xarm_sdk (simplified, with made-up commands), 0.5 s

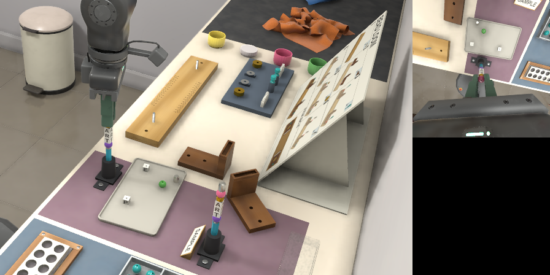R 522 -9 969, 0 0 -100, 24 -97 0, 14. Camera 849 -772 1571, -14 78 -61, 96 26 11
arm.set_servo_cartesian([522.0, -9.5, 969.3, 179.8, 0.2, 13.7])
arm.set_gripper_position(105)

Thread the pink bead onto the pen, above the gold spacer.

arm.set_servo_cartesian([522.0, -9.9, 969.8, 179.8, 0.1, 13.7])
arm.set_gripper_position(221)
